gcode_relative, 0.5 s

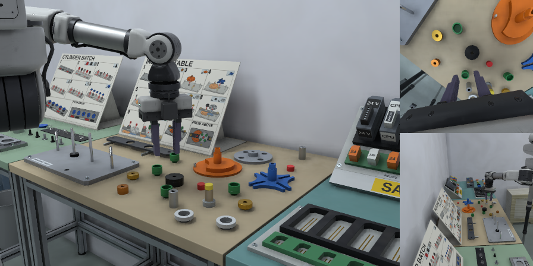R 585 4 104, 0 1 -100, 85 -52 0, 35. Base. Camera -25 -594 368, 75 61 -26, 63 -78 -2

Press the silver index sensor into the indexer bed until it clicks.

G91 G1 X-1.8 Y-102.6 Z-20.0
